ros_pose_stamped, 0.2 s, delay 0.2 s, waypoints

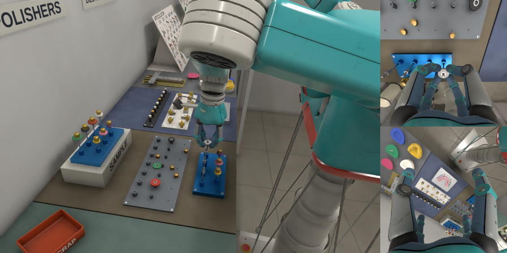R 354 -224 1182, 0 0 -100, 0 100 0, 126, tips 0 -73 123, 72 0 123, 0 72 123, -72 0 123. L 377 110 922, 1 0 -100, 78 -63 0, 17, tips 0 15 123, 15 0 123, 0 -15 123, -15 0 124. Camera 293 676 1341, 20 -81 -55, -96 -26 4
right_pose: {position: {x: 0.3545, y: -0.2235, z: 1.1817}, orientation: {x: 0.000, y: -1.000, z: 0.000, w: 0.001}}
right_gripper: {position: 0.1261}
right_thumb: {thumb_x: 0.0000, thumb_y: -0.0725, thumb_z: 0.1232}
right_index: {index_x: 0.0724, index_y: 0.0000, index_z: 0.1233}
right_middle: {middle_x: 0.0000, middle_y: 0.0724, middle_z: 0.1233}
right_ring: {ring_x: -0.0724, ring_y: 0.0000, ring_z: 0.1233}
left_pose: {position: {x: 0.3768, y: 0.1101, z: 0.9219}, orientation: {x: 0.903, y: 0.430, z: 0.003, w: 0.001}}
left_gripper: {position: 0.0170}
left_thumb: {thumb_x: 0.0000, thumb_y: 0.0151, thumb_z: 0.1228}
left_index: {index_x: 0.0154, index_y: 0.0000, index_z: 0.1233}
left_middle: {middle_x: 0.0000, middle_y: -0.0154, middle_z: 0.1226}
left_ring: {ring_x: -0.0148, ring_y: 0.0000, ring_z: 0.1235}

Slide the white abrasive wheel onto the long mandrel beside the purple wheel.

right_pose: {position: {x: 0.3542, y: -0.2233, z: 1.1813}, orientation: {x: 0.000, y: -1.000, z: 0.000, w: 0.002}}
left_pose: {position: {x: 0.3770, y: 0.1100, z: 0.9221}, orientation: {x: 0.902, y: 0.432, z: 0.002, w: 0.000}}
left_gripper: {position: 0.0141}
left_thumb: {thumb_x: 0.0000, thumb_y: 0.0141, thumb_z: 0.1228}
left_index: {index_x: 0.0144, index_y: 0.0000, index_z: 0.1233}
left_middle: {middle_x: 0.0000, middle_y: -0.0144, middle_z: 0.1226}
left_ring: {ring_x: -0.0138, ring_y: 0.0000, ring_z: 0.1235}
